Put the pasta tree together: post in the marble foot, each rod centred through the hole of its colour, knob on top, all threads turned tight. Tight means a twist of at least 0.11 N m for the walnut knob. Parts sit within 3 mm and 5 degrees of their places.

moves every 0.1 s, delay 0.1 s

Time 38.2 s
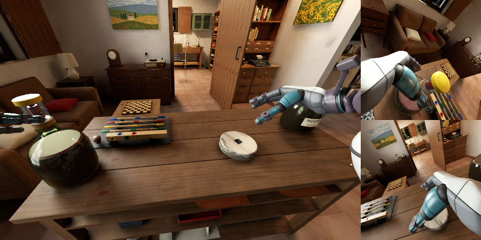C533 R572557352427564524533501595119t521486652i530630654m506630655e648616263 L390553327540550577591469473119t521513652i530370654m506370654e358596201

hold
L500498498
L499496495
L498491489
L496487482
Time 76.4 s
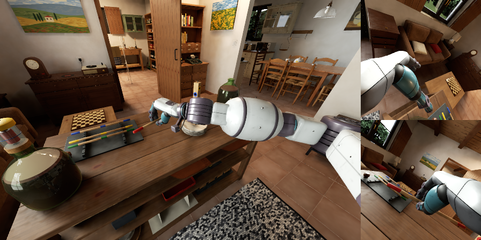C533 R478583379457582538440442555007t521544653i534571655m509571655e628569329 L330542277498550587593469520119t521514652i530370654m506370654e361604174

R525498491502497503500
R511500496
hold
hold
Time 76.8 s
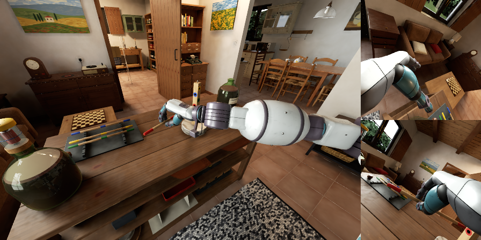C533 R486582376452579539440438551007t521544653i534571655m509571655e641564319 L330542277498550587593469520119t521514652i530370654m506370654e361604174

hold
R503502504
R506505508501501499500
R508506511
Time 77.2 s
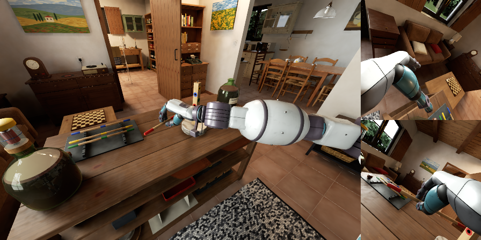C533 R487583377453579539440439551007t521544653i534571655m509571655e641563318 L330542277498550587593469520119t521514652i530370654m506370654e361604174

R507505510500501500500
R505503507
R503501504
hold
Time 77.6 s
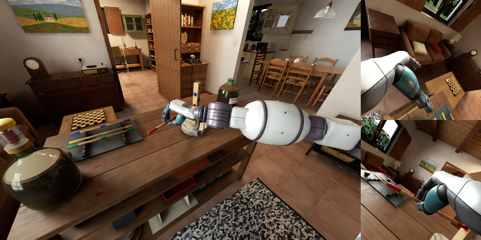C533 R490585381453579540440439552007t521544653i534571655m509571655e643563317 L330542277498550587593469520119t521514652i530370654m506370654e361604174

hold
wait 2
R500500500501501500500
R500500501
hold
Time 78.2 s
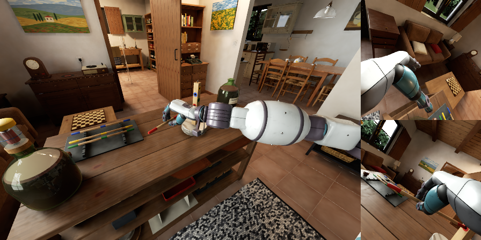C533 R490585381454579541441438552007t521544653i534571655m509571655e643563317 L330542277498550587593469520119t521514652i530370654m506370654e361604174

R501499502
R502499503
R503500504
R502500503
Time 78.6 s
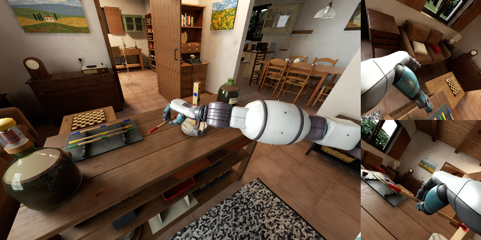C533 R490585382454579541441438552007t521544653i534571655m509571655e643563317 L330542277498550587593469520119t521514652i530370654m506370654e361604174

R502500502
hold
hold
hold
R501500502
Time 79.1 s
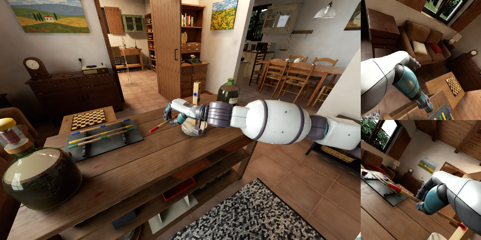C533 R491585383454579541441438552007t521544653i534571655m509571655e643563317 L330542277498550587593469520119t521514652i530370654m506370654e361604174

R503500504
R506500507
R510500511t502515495i498492497m500493497
R514500516
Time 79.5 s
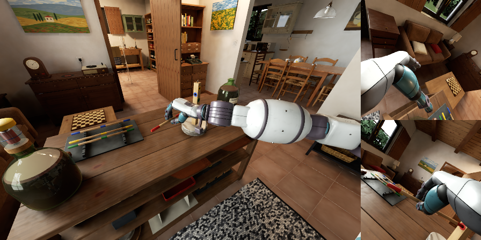C533 R493585385454579541441438552007t521544653i534571655m509571655e644562316 L330542277498550587593469520119t521514652i530370654m506370654e361604174

R516500519
R519500523
R521500525
R523500527
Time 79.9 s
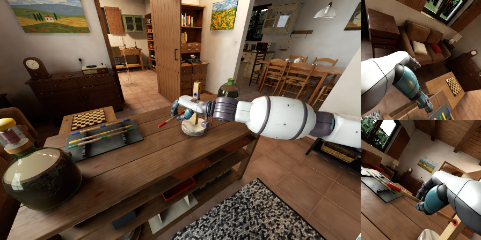C533 R500585394454579541441438552006t521544653i534571655m509571654e647560314 L330542277498550587593469520119t521514652i530370654m506370654e361604174

R523501527
R522500527
R522500527
R522500526
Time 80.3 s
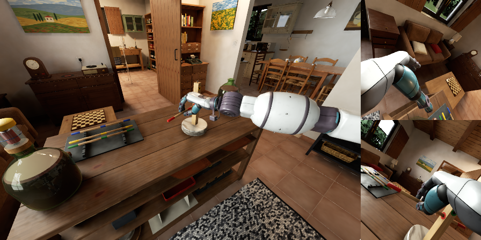C533 R510585405454579540441438552006t521544653i534571654m509571654e649556312 L330542277498550587593469520119t521514652i530370654m506370654e361604174

R521500525
R517500521
R514500517500501500500
R510500512
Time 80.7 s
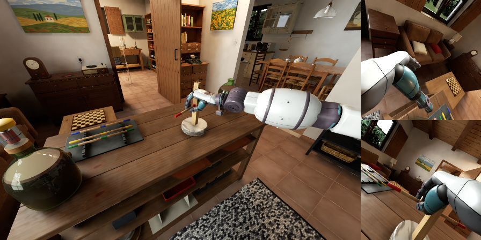C533 R518585414454579540441439552006t521544653i534571654m509571654e650553311 L330542277498550587593469520119t521514652i530370654m506370654e361604174

R506499507
R502499503
R501500501
hold
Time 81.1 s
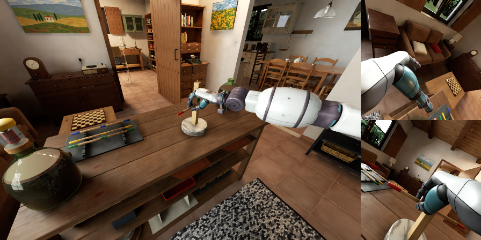C533 R520585417454579540441439552006t521544653i534571654m509571654e650552311 L330542277498550587593469520119t521514652i530370654m506370654e361604174

hold
hold
R499500499
hold
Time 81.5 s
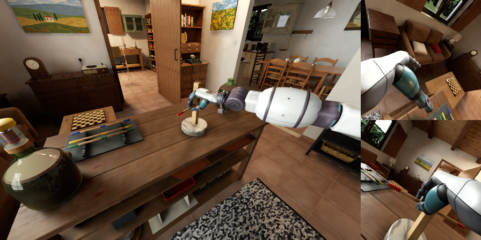C533 R520585417454579541441439552006t521544653i534571654m509571654e650552311 L330542277498550587593469520119t521514652i530370654m506370654e361604174

hold
hold
Rt501508498i499496499m500497499
Rt500501500i500499500m500499500
Rt500499500i500501500m500501500
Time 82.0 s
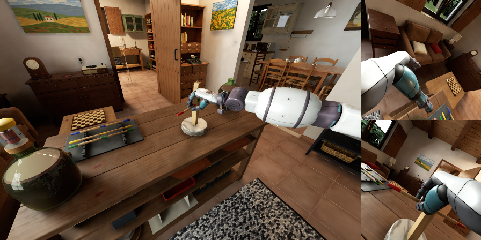C533 R520585417454579541441439552007t521544653i534571655m510571655e650552311 L330542277498550587593469520119t521514652i530370654m506370654e361604174

hold
Rt500500499i500501500m500501500
Rt500499500i500501500m500501500
Rt500495500i500506500m500506500
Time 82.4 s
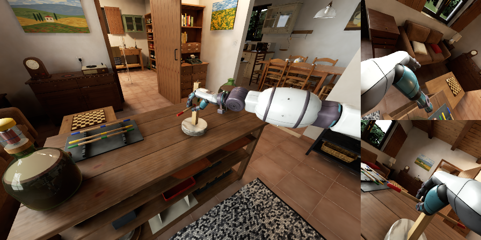C533 R520585417454579541441439552010t521542653i534572655m510573655e650552311 L330542277498550587593469520119t521514652i530370654m506370654e361604174

Rt500493500i500507500m500507500
Rt500496500
Ri500502500
Rt500501500
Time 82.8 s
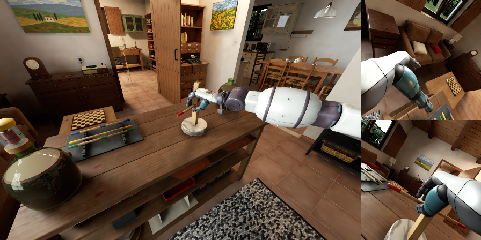C533 R520585417454579541441439552022t521536653i534579655m510579655e650552311 L330542277498550587593469520119t521514652i530370654m506370654e361604174

hold
hold
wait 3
R502496498
R505492496
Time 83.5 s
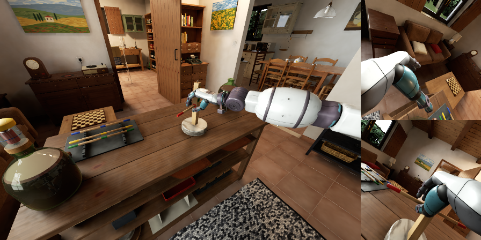C533 R520585417454579541441439552022t521537653i534579655m510580655e650552311 L330542277498550587593469520119t521514652i530370654m506370654e361604174

R507485493
R507481491
R496480492e502494498
R481483495500501500500e494499508
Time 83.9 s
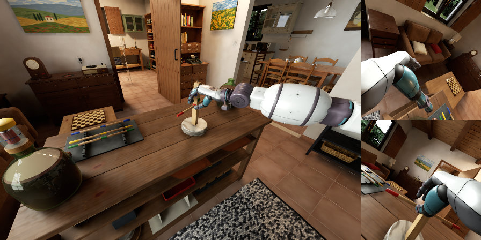C533 R522578414454579541441439552022t521537653i534579655m510580655e652550309 L330542277498550587593469520119t521514652i530370654m506370654e361604174

R462487499500503500500e481507522
R450492502500504500500
R444494503500504500500
R445497502500504500500
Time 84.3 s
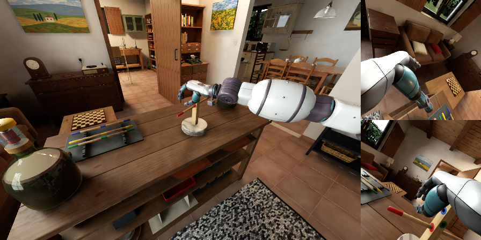C533 R506573414456579543443438555022t521537653i534579655m510580655e645552316 L330542277498550586593469520119t521514652i530370654m506370654e361603174

R446501499500504500500
R446506497501504500500e457521530
R446512494501505500500e456523527
R447518492501505500500e456526523
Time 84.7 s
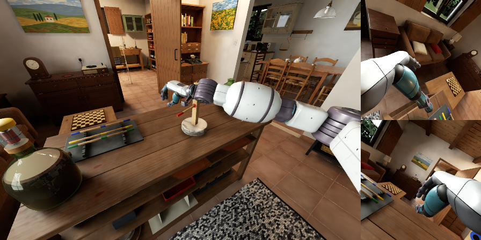C533 R483574414458579545447439558022t521537653i534579655m510580655e628561330 L330542277498550586593469521119t521514652i530370654m506370654e361603174

R448521491500504500500e455529520
R449522490500504500500e453528518
R448523489501505500500e451528516
R448522489501505500500e449526513
